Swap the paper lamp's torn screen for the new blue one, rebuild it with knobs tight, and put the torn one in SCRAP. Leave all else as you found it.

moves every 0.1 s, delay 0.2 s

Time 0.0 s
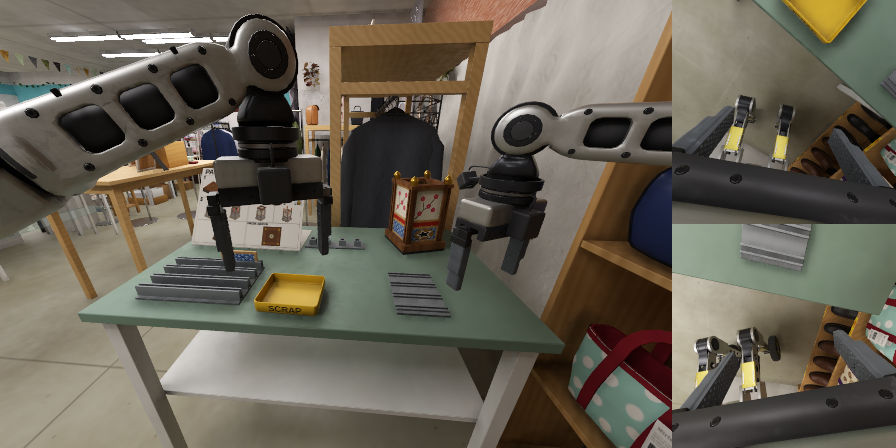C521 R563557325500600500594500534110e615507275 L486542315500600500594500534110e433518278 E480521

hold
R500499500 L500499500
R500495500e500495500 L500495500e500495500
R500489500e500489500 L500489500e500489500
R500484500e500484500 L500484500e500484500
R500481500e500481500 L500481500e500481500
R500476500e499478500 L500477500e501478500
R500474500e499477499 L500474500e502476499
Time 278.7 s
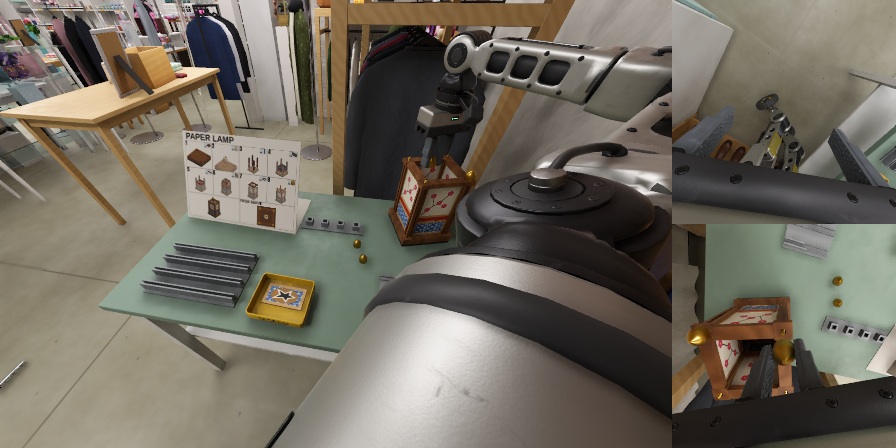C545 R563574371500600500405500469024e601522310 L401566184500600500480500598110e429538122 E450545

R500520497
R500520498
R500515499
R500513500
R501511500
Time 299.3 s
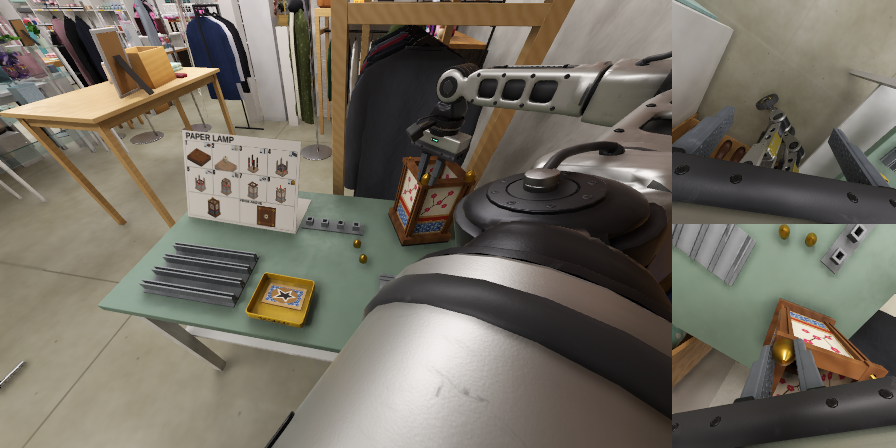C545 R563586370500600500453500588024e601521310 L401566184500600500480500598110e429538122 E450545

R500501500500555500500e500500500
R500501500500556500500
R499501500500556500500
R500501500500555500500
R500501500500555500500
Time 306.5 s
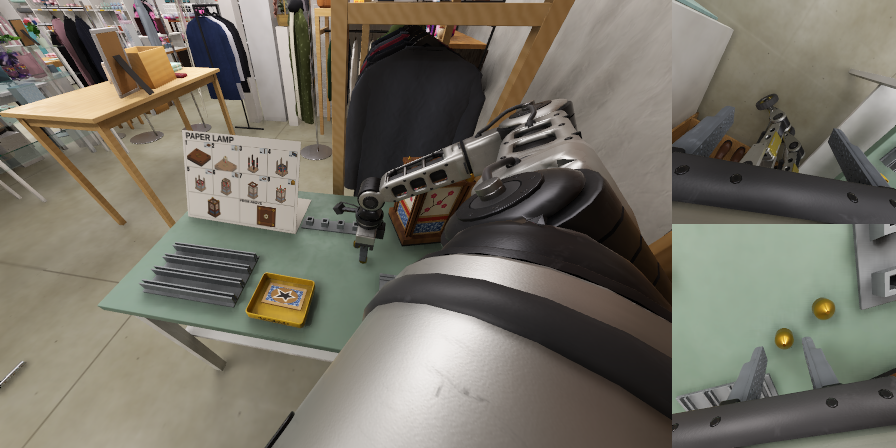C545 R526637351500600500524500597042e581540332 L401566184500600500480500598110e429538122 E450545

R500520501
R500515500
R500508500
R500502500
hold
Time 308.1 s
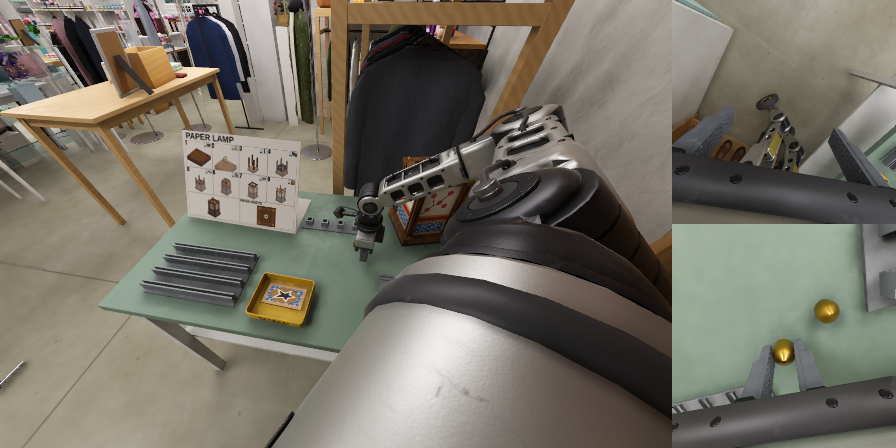C545 R526638351500600500524500597023e581540332 L401566184500600500480500598110e429538122 E450545

hold
R502482505500490500500
R505463509500479500500
R508449512500471500500
R509445513500467500500e517478487
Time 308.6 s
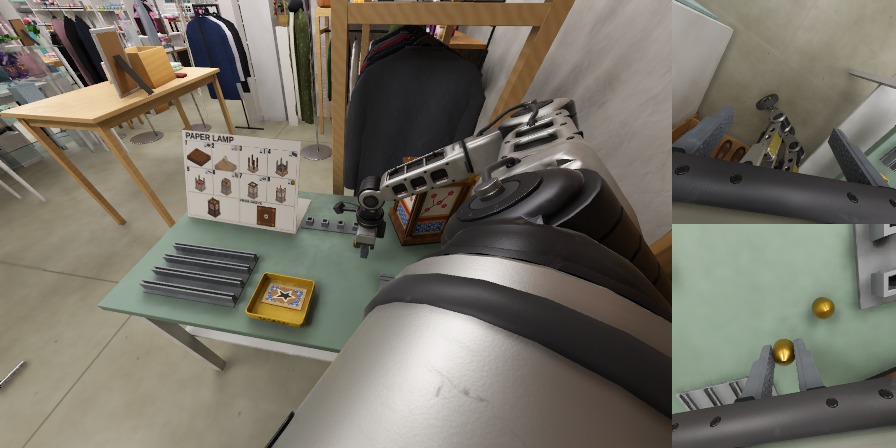C545 R526631353500600500514500599023e584535330 L401566184500600500480500598110e429538122 E450545

R511443516500466500500e516482485
R513444518500465500500
R517448524500465499500
R520451530500465499500
R523455534499465500500
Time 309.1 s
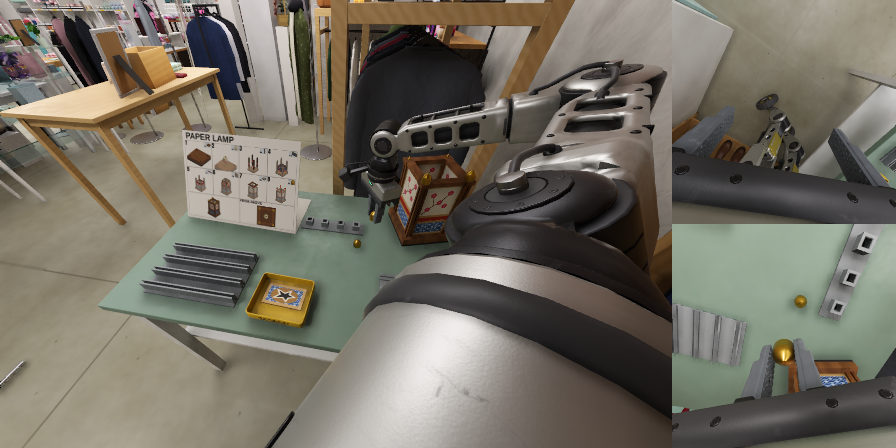C545 R532601361500600501454499589023e591526323 L401566184500600500480500598110e429538122 E450545

R525458537500466500500
R527463540500465500500
R529469543501464500500
R531479546501464500500
R532489547501466499500
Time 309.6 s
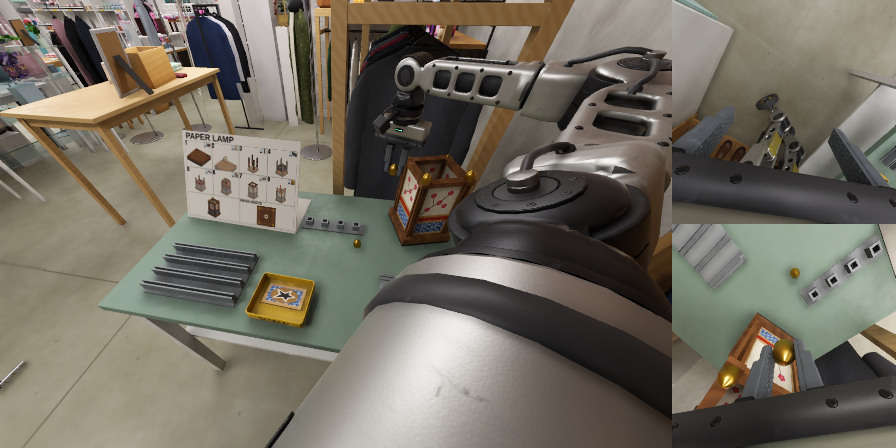C545 R546579380500600499410500544023e590527325 L401566184500600500480500598110e429538122 E450545

R527496539501472499500
R519498529501480499500
R510499515501489499500
hold
R500501501
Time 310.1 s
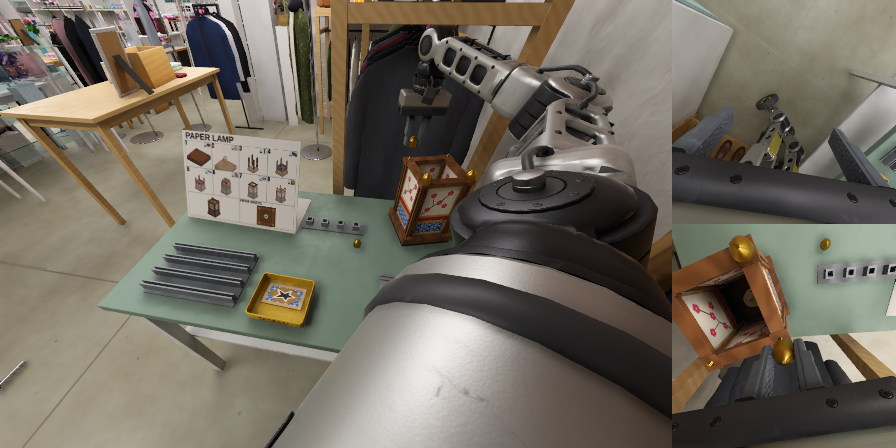C545 R559574400499600499400499496023e581533333 L401566184500600500480500598110e429538122 E450545

hold
R500502501
R500510500
R500518499
R500519499
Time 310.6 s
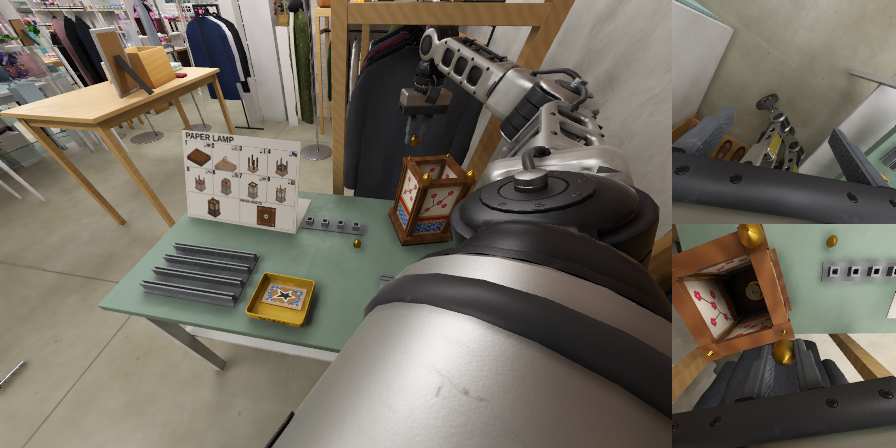C545 R560575400500600500400500495023e581533332 L401566184500600500480500598110e429538122 E450545

R500515500
R501513500
R501511500
R500507500
hold
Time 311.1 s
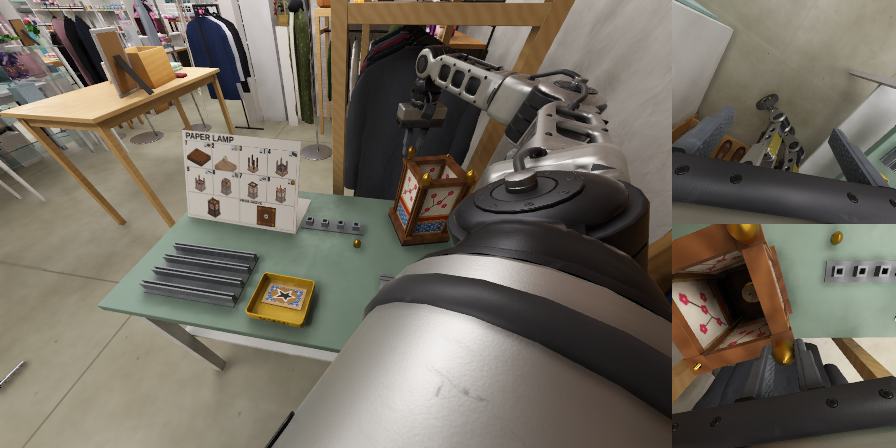C545 R560584400500600500400500495023e582533331 L401566184500600500480500598110e429538122 E450545

R500500500500500499500
hold
hold
R499501500
R499502500500504500500
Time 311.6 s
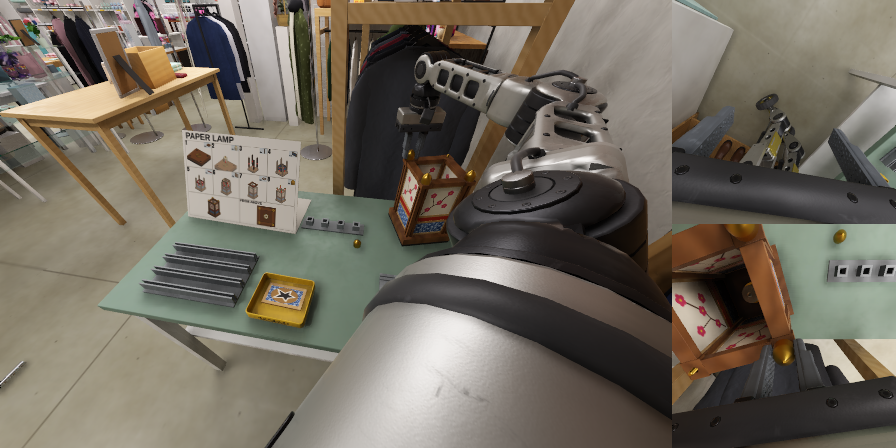C545 R560585400501600500400501495023e582533332 L401566184500600500480500598110e429538122 E450545

R500502500500523500500
R500502500500543500500
R500502500500553500500
R500502500500555500500
R500502500500555500500
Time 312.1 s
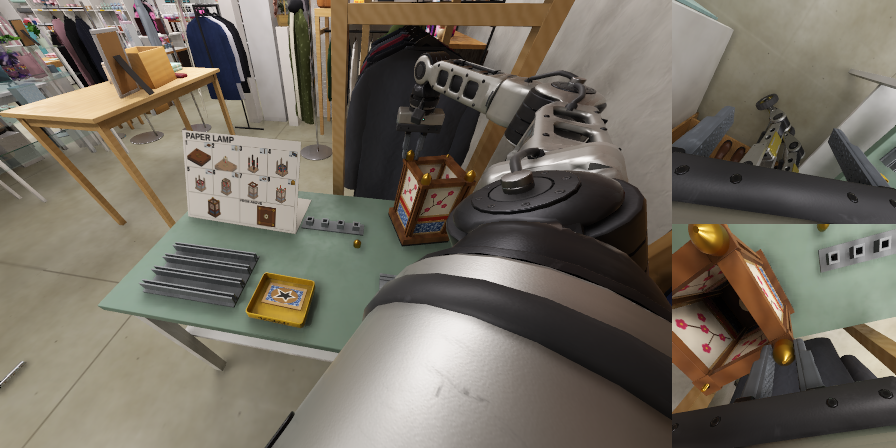C545 R560585400500600500407500536023e582533332 L401566184500600500480500598110e429538123 E450545

R500502501500556500500
R500502501500556500500
R500502500500556500500
R500502500500556500500
R500502500500556500500
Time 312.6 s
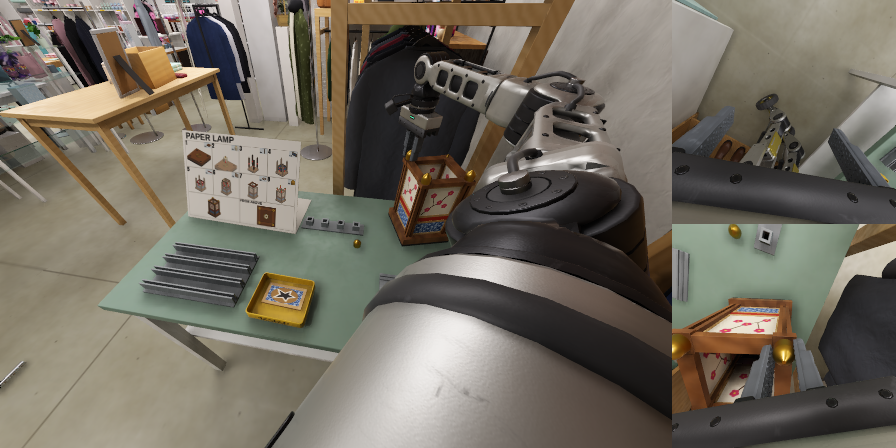C545 R560585400500600500482500598023e582533332 L401566184500600500480500598110e429538123 E450545

R500502500500555500500
R500502500500555500500
R500501500500556500500
R500501500500556500500
R500501500500556500500
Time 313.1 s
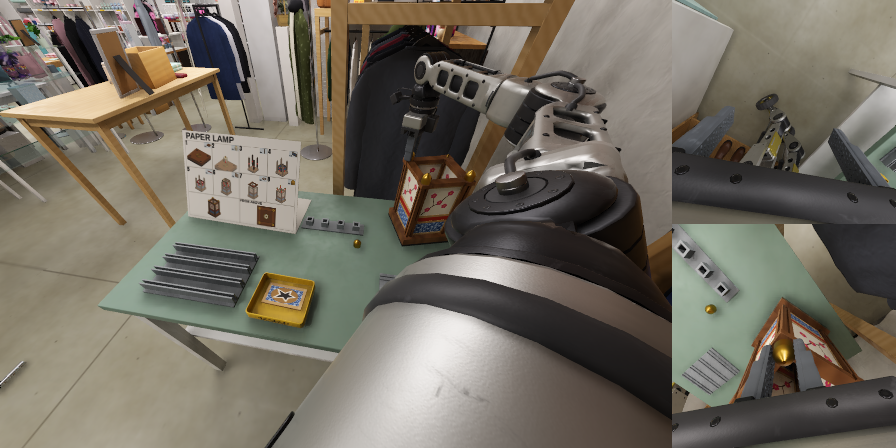C545 R560585400500600500575500566023e582533332 L401566184500600500480500598110e429538122 E450545

R500501500500555501500
R500501500500555501500
R500501500500555500500
R500501501500555500500
R500501501500556500500
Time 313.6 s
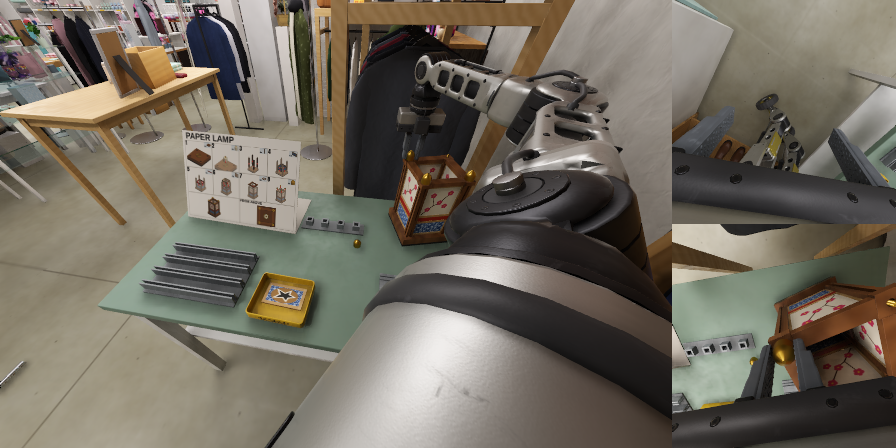C545 R560585400500600500592500461023e582533332 L401566184500600500480500598110e429538122 E450545

R500501500500556500500
R500501500500555500500
R500501500500555500500
R500501500500556500500
R500501500500556500500
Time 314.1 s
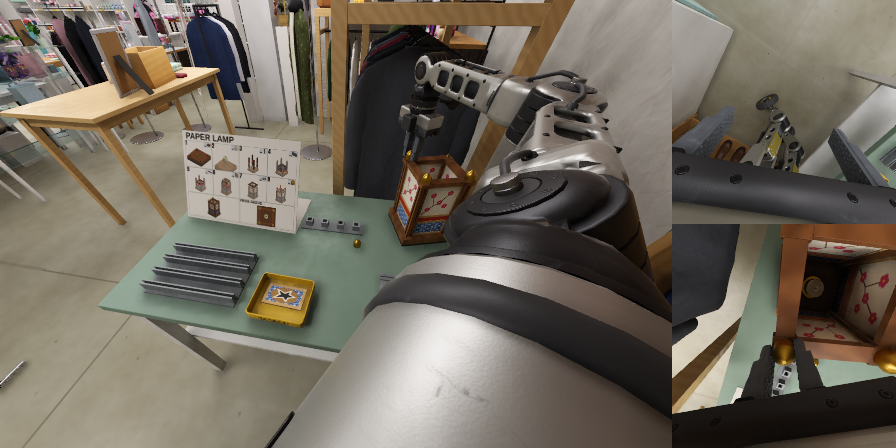C545 R560585400500600500514500401023e582533332 L401566184500600500480500598110e429538123 E450545

R500501501500555500500
R500501501500555500500
R500501501500552500515
R500501500500533500510
R500501500500512500500
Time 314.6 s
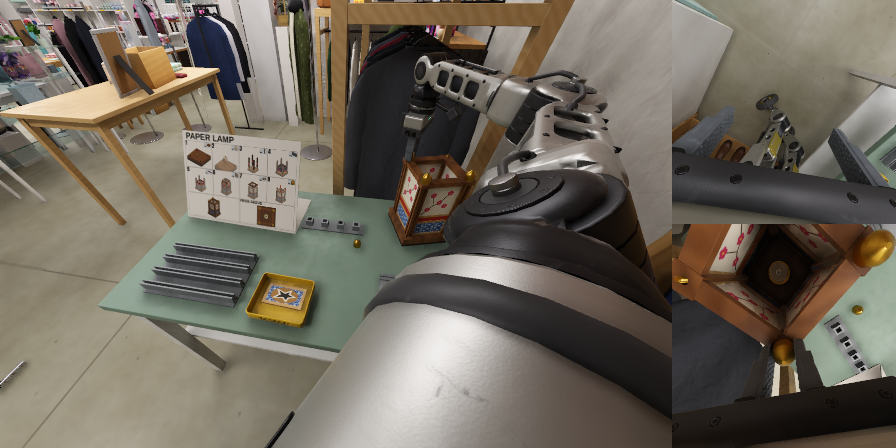C545 R560585400500600500430500429023e582533332 L401566184500600500480500598110e429538123 E450545

R500500500
hold
hold
R500500500500477500500
R500500500500453500500
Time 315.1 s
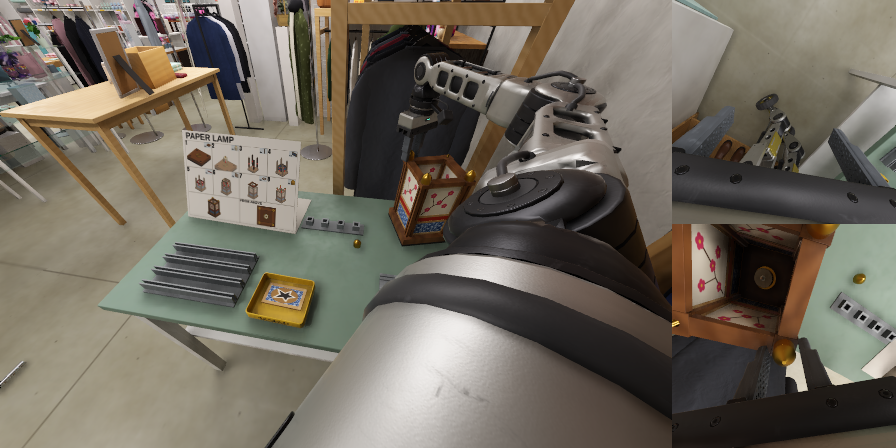C545 R560585400500600500417500444033e582533332 L401566184500600500480500598110e429538122 E450545

R500499500500444500500
R500499500500444500500
R500500500500444500500
R500501500500443500500
R500500500500443500500
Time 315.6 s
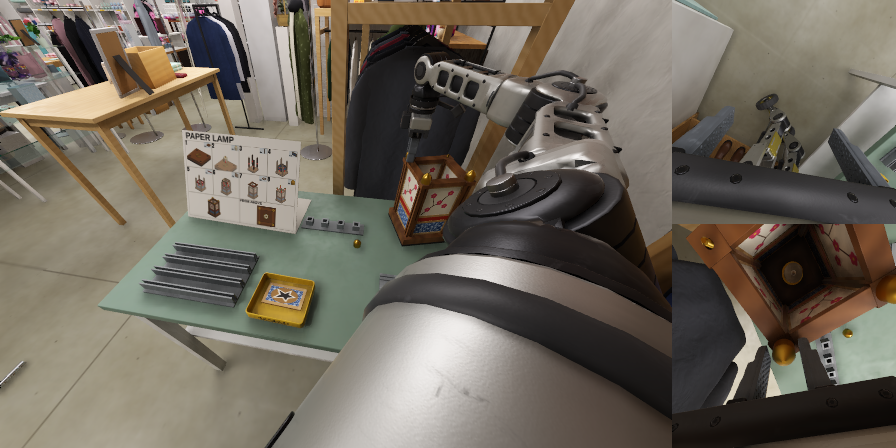C545 R560585400500600500498500400033e582533332 L401566184500600500480500598110e429538122 E450545

R500500500500443500500
R500500500500444500500
R500500500500444500500
R500500500500443500500
R500500500500443500500
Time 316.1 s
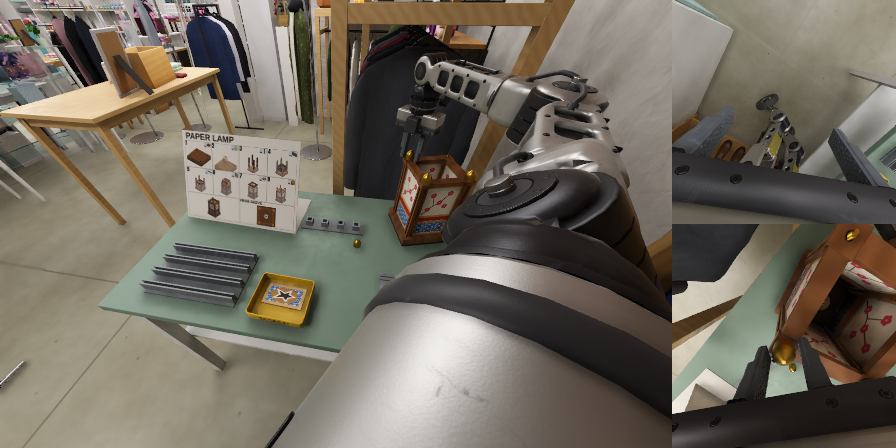C545 R560585400500600500586500449033e582533331 L401566184500600500480500598110e429538122 E450545

R500500500500444500500
R500500500499444500500
R500500500500443500500
R500500500500443500500
R501500499500444499500
